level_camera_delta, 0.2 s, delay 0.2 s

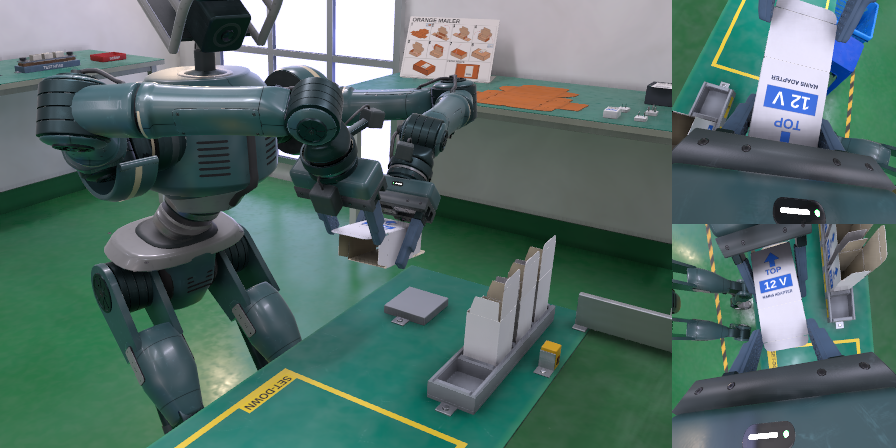R 27 354 889, 24 87 43, 87 1 -50, 61. L 64 419 953, -36 70 -61, -86 0 51, 70. Base. Camera 589, 0 36 93, 100 -1 0

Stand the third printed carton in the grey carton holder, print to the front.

R500500500500500500497 L500500500500500500490 B500500500
